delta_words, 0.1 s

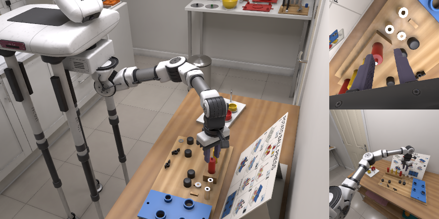R 124 811 825, -2 100 1, -86 -1 -51, 33. Base. Camera 967, -3 58 81, 100 6 0

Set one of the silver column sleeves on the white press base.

R left 15 down 28 near 50 cw 2 tipright 1 B500500500
